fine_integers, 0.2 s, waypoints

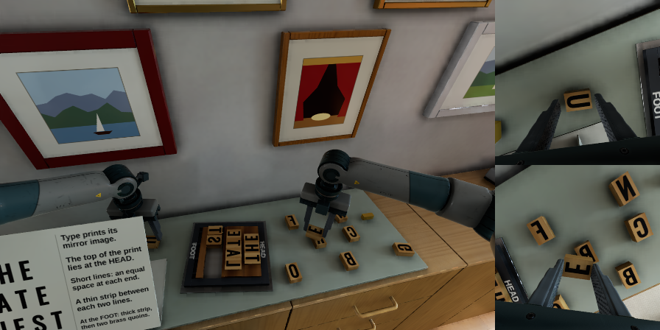R 569 -329 92, 0 0 -100, -59 -81 0, 49. L 678 207 60, 7 -1 -100, -22 -98 0, 62. Base. Camera 166 -19 718, 77 -16 -62, -20 -98 0
56892,-32931,9236,29847,-9718,35,4856,67779,20703,5981,31167,-3505,1090,6179,0,0,0

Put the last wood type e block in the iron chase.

57481,-24616,9203,30094,-9090,19,4056,67766,20676,5994,31170,-3496,1099,6179,-42,55,4
